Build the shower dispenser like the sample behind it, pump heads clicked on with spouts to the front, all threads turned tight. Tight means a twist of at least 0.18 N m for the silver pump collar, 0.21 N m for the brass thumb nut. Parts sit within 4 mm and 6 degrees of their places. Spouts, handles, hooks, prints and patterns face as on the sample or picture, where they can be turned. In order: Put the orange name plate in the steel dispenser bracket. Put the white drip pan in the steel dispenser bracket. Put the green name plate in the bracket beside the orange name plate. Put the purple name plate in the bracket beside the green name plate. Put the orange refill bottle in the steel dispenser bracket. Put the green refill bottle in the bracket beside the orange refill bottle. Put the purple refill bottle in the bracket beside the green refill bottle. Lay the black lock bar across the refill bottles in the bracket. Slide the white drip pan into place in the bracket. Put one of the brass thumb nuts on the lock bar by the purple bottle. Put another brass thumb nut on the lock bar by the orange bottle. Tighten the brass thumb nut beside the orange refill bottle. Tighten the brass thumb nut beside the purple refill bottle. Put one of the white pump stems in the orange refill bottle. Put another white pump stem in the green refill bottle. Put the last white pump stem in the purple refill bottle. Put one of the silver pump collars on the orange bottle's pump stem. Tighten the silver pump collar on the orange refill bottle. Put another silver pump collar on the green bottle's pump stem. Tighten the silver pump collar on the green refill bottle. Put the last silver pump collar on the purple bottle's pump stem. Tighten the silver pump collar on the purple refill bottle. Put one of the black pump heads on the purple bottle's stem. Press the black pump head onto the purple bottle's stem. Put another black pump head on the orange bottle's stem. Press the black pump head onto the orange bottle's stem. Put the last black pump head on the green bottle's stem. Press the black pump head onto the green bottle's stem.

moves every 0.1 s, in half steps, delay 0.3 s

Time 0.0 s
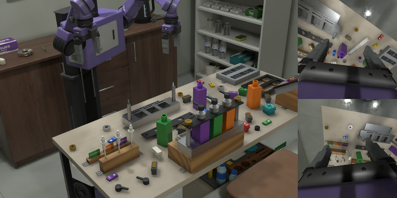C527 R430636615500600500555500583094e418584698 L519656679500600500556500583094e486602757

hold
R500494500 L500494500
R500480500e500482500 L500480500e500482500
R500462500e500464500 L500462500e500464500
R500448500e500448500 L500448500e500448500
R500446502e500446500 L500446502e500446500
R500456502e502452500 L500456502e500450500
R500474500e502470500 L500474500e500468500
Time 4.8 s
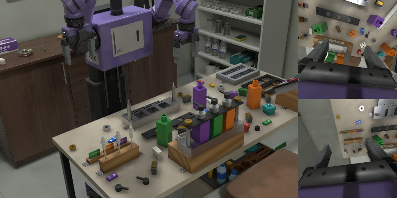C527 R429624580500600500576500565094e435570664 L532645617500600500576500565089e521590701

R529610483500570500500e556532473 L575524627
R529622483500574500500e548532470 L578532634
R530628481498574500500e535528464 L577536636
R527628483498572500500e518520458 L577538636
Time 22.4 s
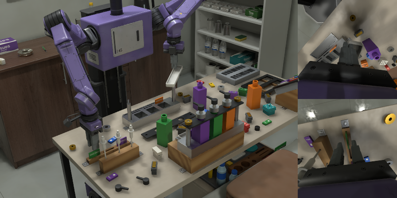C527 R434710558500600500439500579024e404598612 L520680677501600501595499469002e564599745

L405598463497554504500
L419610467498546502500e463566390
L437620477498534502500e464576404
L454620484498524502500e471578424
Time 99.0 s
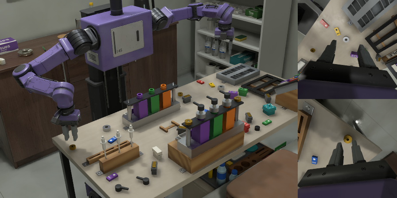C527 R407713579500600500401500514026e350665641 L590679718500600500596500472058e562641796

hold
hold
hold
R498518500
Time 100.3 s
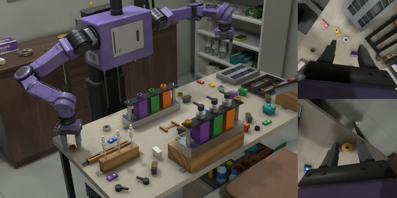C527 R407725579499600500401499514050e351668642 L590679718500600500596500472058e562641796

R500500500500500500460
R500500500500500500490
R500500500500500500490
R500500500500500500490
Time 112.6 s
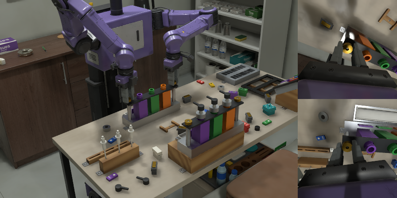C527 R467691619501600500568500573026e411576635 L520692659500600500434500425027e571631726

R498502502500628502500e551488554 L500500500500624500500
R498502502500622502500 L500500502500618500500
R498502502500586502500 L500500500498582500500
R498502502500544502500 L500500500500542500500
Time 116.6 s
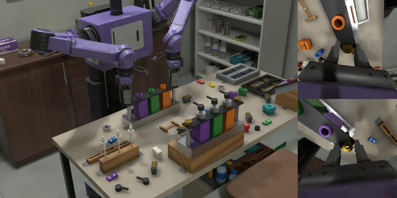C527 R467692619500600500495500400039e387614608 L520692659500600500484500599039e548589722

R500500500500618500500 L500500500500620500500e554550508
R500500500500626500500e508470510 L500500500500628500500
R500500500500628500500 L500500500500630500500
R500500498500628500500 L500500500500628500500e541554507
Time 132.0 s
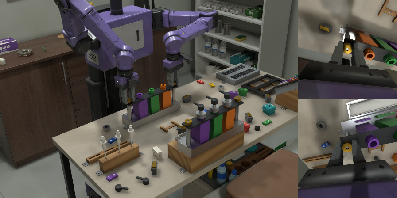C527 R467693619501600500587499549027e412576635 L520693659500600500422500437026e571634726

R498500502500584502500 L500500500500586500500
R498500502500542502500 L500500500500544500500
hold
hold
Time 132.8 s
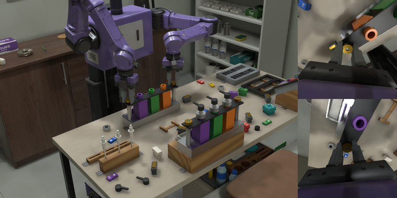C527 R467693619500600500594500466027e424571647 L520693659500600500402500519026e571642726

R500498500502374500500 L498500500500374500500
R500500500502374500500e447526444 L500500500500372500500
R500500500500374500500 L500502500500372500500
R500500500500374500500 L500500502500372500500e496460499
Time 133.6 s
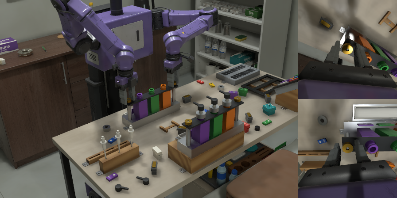C527 R467693619500600500561500579039e409578632 L520693659500600500453500412039e571631726

R500500500500374500500 L498500502500372502500e490462498
R500500500500372500500 L500498500500372502500
R500500500500372498500e464554461 L500498500500372500500e488460498
R500500500500374498500 L500500500500372500500
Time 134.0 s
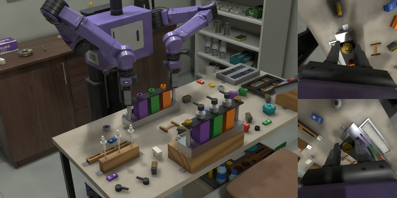C527 R467693619500600500488500599039e401586623 L520693659500600500529500404039e569624726

R500500500500374500500e469554468 L500500500500370500500e484458497
R500500500500374500500 L500500500500370500500
R500500500500374500500 L500498500500372500500e480456496
R500500500500374500500 L500498500500372502500
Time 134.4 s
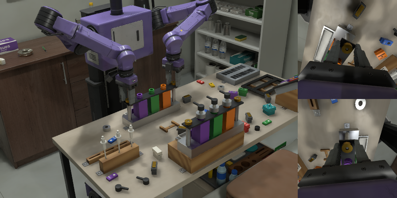C527 R467693619500600500422500563039e395595616 L520693659500600500588500452039e567616725

R500500500500374500500 L500500502500372502500e476456498
R500500502500374500500 L500500502500372500500
R500500500500372498500e484542485 L500500502500372500500e468454494
R500500500500372498500 L500498500500372500500
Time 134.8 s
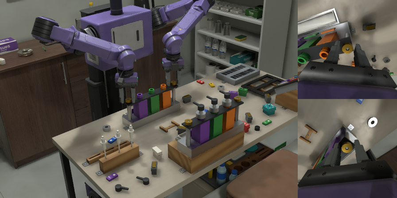C527 R467693619500600500400500491039e391603612 L520693659500600500596500528039e563608724

R500500500500374500500 L500500500500372502500e464456496
R500500500500374500500 L500500500500372500500
R500500500500380500500 L500500500500380500500e457456492
R500500500500416500500 L500498500500416500500
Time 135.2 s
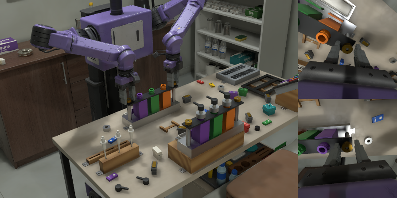C527 R467693619500600500435500424039e388610609 L520693659500600500549500587039e558600724

R500500500500456500500 L500498500500456500500
hold
hold
hold
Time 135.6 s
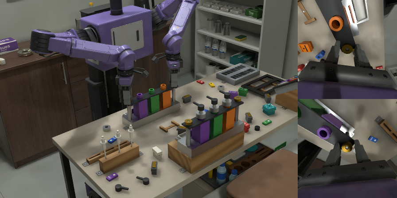C527 R467693619500600500493500400039e387614608 L520693659500600500486500599039e550592722

R500500500500544500461 L500500500500544500461e522520504
R498500500500586500500e501488504 L498500500500588500500
R500500500500620500500 L500502500500620500500
R500500500500626500500 L500502500500628500500e545552508
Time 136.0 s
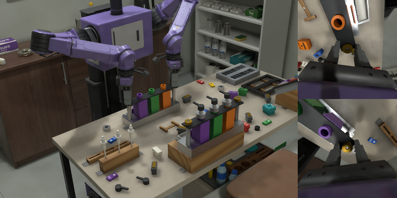C527 R467693619500600500495500400038e387614608 L520693659500600500484500599037e550591722

R500500500500628500500 L500502500500630500500
R500500500500628500500 L500502500500630502500e539554507
R498500500500628500500 L500502500500628500500e535552506
R498500500500628500500 L500502500500628500500
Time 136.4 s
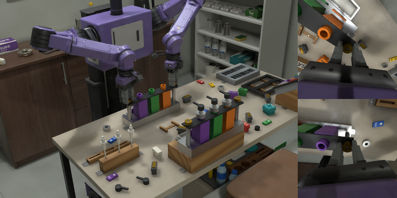C527 R467693620500600500433500426026e388611609 L520693659501600500550500586027e556598723

R498500500500626502500e515462517 L500502500500628500500e530552505
R498500500500626502500 L500502500502628500500
R498500500500626502500 L500502500502628500500e526552505
R498500500500628502500e524454525 L500502500500628500500
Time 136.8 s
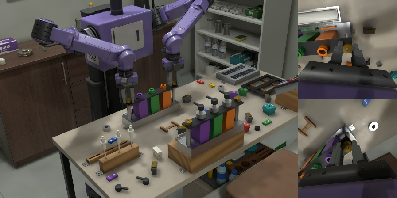C527 R467693620500600500400500494026e390605611 L520693659500600500597500526027e562606724

R498500500500628502500 L500502500500628500500
R498500500500628502500 L500502500500628500500e516546503
R496500499500626502500 L500502500500628500500
R496500499500626502500e536448537 L500502500500630500500e512546502
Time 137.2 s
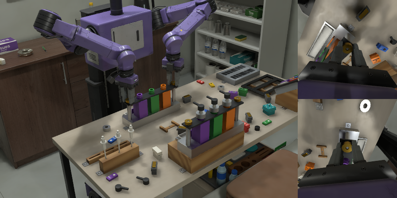C527 R467693620501600500424500565026e394597615 L520693659500600500587500451027e566615725

R496500499502626502500 L500502500500630500500
R496500499502628502500 L500502500500628500500e510546502
R496500501502628502500 L500502500500628500500
R496500501500628502500e549456554 L502502500500628500500e508546501
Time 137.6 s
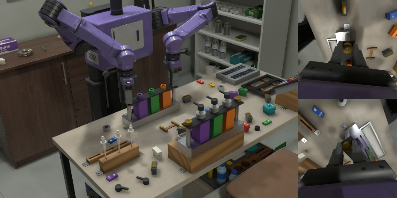C527 R467693619501600500491500600026e399588621 L520693659500600500527500404027e569622725

R496500501500626502500 L502502500500628500500
R498500502500626502500 L500502500500628500500e506546503
R498500502500626502500 L500502500500628500500
R498500502500628502500 L500502500500628500500e500546500
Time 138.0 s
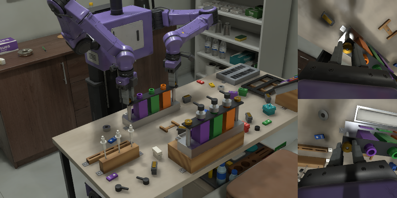C527 R467693619501600500563500578026e407580629 L520693659500600500451500413027e570630726

R498500502500628502500 L500502500500628500500
R498500502500620502500 L500502500498622500500
R498500502500584502500 L500502500498586500500
Le498520500
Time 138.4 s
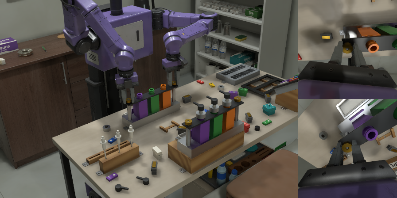C527 R467693619500600500599500512026e416574639 L520693659500600500404500472027e571637726

Re502498498 L500502500500514500500
hold
hold
hold
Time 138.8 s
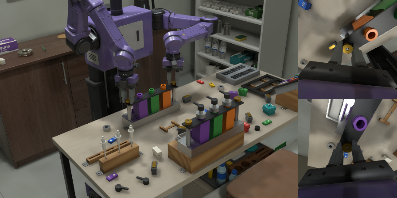C527 R467693619500600500594500466026e423572646 L520693659500600500402500518027e571642726

R498500502502542500500 L500502500500542500500
R498500502502578500500 L500502500500578500500
R498500502500576500500 L500502500500576500500e496524497
R498500502500544500500
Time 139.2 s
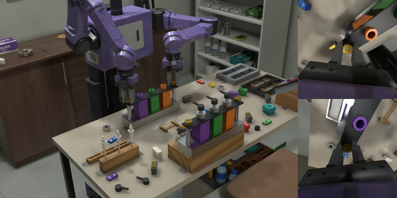C527 R467693619500600500594500465026e423572646 L520693659500600500402500520027e571643726

hold
hold
hold
R498500500500544502500
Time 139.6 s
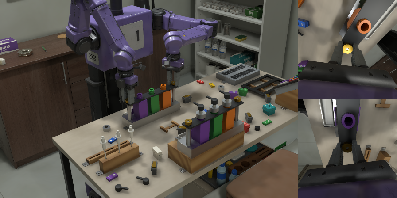C527 R467693619500600500575500434027e426571650 L520693659500600500415500553026e571646726

R498500500500578502500
R498500502500576502500
R500500502
hold
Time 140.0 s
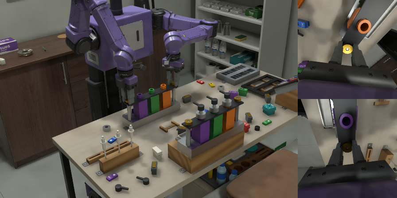C527 R467693619500600500565500424027e427571651 L520693659500600500416500554026e571646726

hold
hold
R500500500500502500514 L500502500500502500531
hold
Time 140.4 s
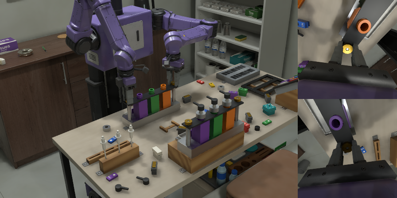C527 R467693619500600500545500410026e431571655 L520693659500600500416500554026e571646726

L500500500
hold
R498490502 L500488500
R498474500 L500472500
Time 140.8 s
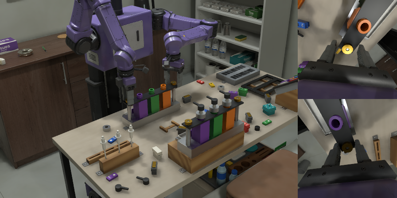C527 R467693619500600500544500410040e431571655 L520693659500600500416500555057e570646726

R500462490500490500500 L509458508500490500500
R503458472500472500500e464492485 L525456519500476500500
R505462448502448500500e461500458 L551468535500456500500
R507466424500426500500e457508435 L576486552500436500500
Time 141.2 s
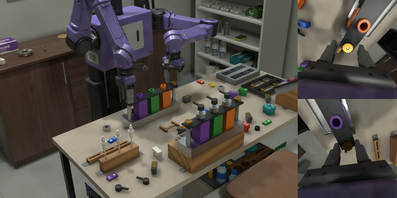C527 R467691619500600500544500410040e430571656 L520691659500600500416500554057e571645726

R508474408500412500500 L592504563502420500500
R507478402500404500500 L601516571502414500500e520494615
R508480400500402500500 L601524571502412500500e508506615
R508484400500402500500 L601532571500412500500
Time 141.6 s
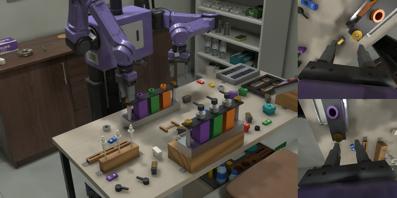C527 R468684610500600500571500429040e424570651 L529686666500600499404500529057e574639734

R508486400498402500500 L601536571500412500500
R508492400498402500500 L601540571502412498500
R508492400498402500500 L601542571502412498500
R508496400500402500500e478566427 L599546571502414498500
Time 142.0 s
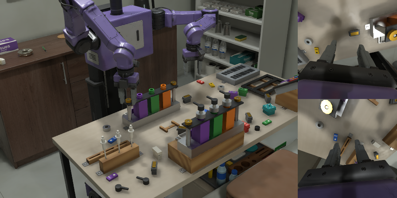C527 R469680592500600501598500481040e416576636 L547690678499600499403499476057e576639755

R507500402500404500500e486570432 L600550569500414500500
R507506406500408500500e492570440 L598554568500416500500
R506512422498422500500 L594556566500420500500
R506518442498442500500 L588560563500424500500
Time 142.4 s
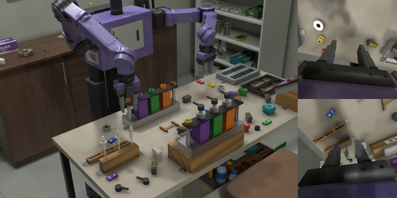C527 R471679575500600501592500540040e412585622 L565698690500600500429500430057e573639772

R504518466498464500500 L574558552500438500500
R503512484498482500500 L552552538500454498500
L529538521500474498500
L512520510
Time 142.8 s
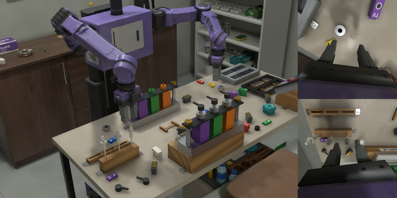C527 R471682562499600501566500576040e412596613 L581708701499600500470499404057e569641783

R500500500500500498500 L504506503
hold
hold
hold
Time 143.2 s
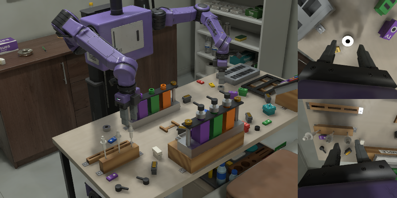C527 R472683560500600500562500579040e412598612 L586714705500600500486500401057e568641786

L500500500
R500502500
R502518500
R504538499
R504552499
R502552498
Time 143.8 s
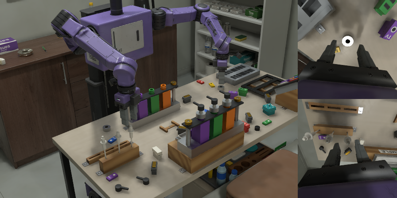C527 R472683560500600500561500579040e412598612 L586714705500600500486500401057e568641786

R502536500
hold
hold
hold
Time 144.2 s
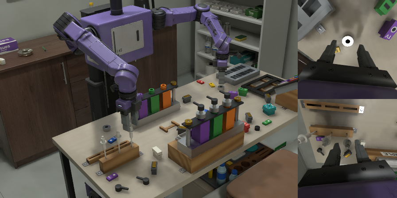C527 R472690560500600500561500579040e414601610 L586714705500600500486500401057e568641786

hold
R498500500500500500460
hold
hold
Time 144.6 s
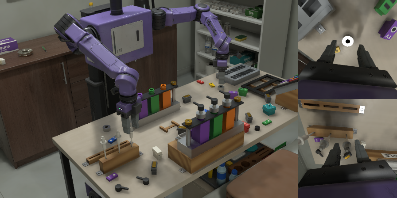C527 R473692560500600500561500579040e415602610 L586714705500600500486500401057e568641786

R500500500
R500496500 L500496500500498500500
R500480500 L500484500500486500500
R500460500 L500470500500470500500
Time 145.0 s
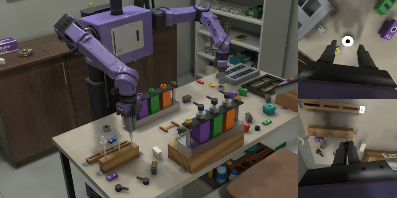C527 R472692560500600500561500579012e415602610 L586714705500600500486500401057e568641786

R500444500 L500464500500446500500
R500436502e488482510 L500466500500422500500
R502436502 L500476500500404500500
R505438507500496500500 L500486500500396500500
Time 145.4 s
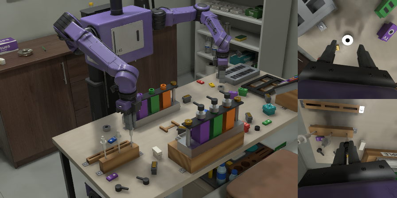C527 R472688560500600500561500579012e414601610 L586711705500600500497500400057e568641786

R511444528500488500500 L500494500500392502500
R522446557500476500500 L500500500500390502500
R533448589500462500500 L500506500500390500500
R543446611500450500500e487464530 L500510500500392500500
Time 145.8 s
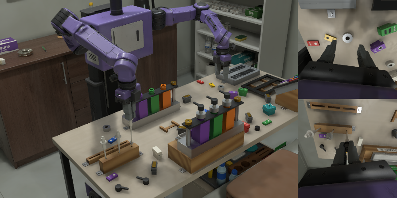C527 R473677561500600500561500580012e412597613 L586707705501600500551499414057e568640787

R547448624502444502500e489466528 L500516500500394500500
R548452628502442502500e493470527 L500522500500400500500e500508498
R550456629502442500500e501472527 L500528500500420500500
R550458631502442500500e506474525 L500532500500444500500
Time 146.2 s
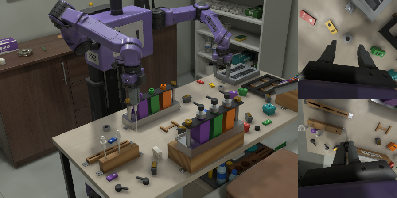C527 R479668576501600499541500591012e410591618 L586708705500600500593500464057e568640786

R552458631502442500500e514476525 L500522500500470500500
R549462633502442500500e520478524 L500512500500486500500
R549464633502440500500e526482523
R551468633502440500500e532484524
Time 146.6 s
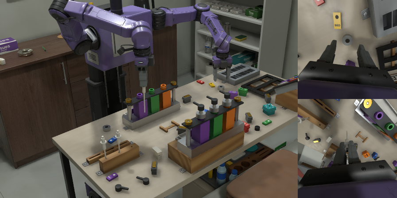C527 R487660599500600499507501600012e409586623 L586713705500600500600500509057e568641786

R551470633502440500500e541486523
R551476633502440498500e547488523
R550482631502442498500e551490521
R547492622502446498500e553494522
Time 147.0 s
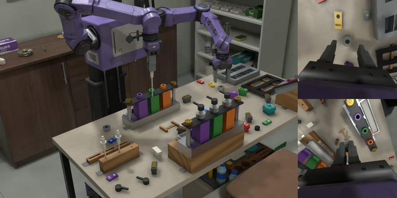C527 R496654622499600499471500596012e413582627 L586714705500600500599500513057e568641785

R536504596502458500500e548500515
R525516565502472500500
R514516533500484498500
R506510513 L498498500
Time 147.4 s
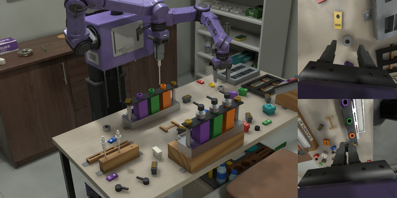C527 R504651644500600500441500580012e422580631 L586714705500600500599500512057e568641785

hold
hold
hold
R500520500
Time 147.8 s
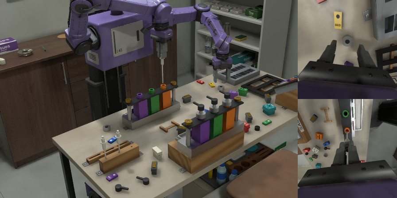C527 R507653650500600500433500574012e427580632 L586714705500600500599500512057e568641785

R502542500
R500564500
R500570498
R500574500
